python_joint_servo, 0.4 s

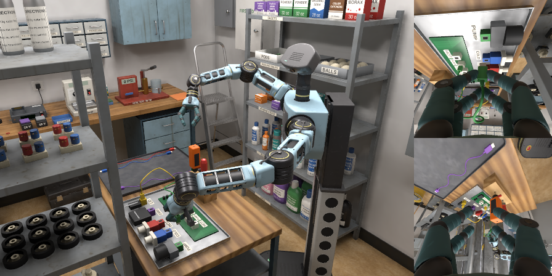R joints 122 25 -126 68 -22 63 21, 581 -59 284, 4 60 -80, -100 0 -5, 33, tips 19 -25 131, 19 25 131, -19 24 131, -19 -24 131. L joints 90 75 -93 55 -55 80 13, 517 518 168, 31 -47 -83, 81 58 -3, 10, tips 18 12 129, 19 -14 130, -19 -5 130, -19 4 130. Torso joints 736. Base. Camera 255 1459 884, 14 -90 -40, -99 -14 -2
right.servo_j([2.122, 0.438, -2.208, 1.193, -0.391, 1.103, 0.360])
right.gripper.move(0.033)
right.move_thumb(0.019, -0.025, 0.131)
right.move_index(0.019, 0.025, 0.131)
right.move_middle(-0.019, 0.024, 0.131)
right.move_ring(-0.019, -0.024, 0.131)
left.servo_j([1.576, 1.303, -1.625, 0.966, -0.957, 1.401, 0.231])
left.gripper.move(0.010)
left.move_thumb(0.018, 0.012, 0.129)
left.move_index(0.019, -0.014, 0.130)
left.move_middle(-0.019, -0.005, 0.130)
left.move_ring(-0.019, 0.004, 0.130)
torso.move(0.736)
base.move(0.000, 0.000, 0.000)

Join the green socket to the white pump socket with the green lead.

right.servo_j([2.121, 0.439, -2.208, 1.195, -0.392, 1.101, 0.359])
right.move_index(0.019, 0.024, 0.131)
left.servo_j([1.455, 1.268, -1.667, 0.911, -0.875, 1.276, 0.156])
left.gripper.move(0.000)
left.move_thumb(0.018, -0.018, 0.110)
left.move_index(0.018, 0.031, 0.093)
left.move_middle(-0.019, 0.035, 0.091)
left.move_ring(-0.019, -0.036, 0.091)
torso.move(0.737)
base.move(0.000, 0.000, -0.001)
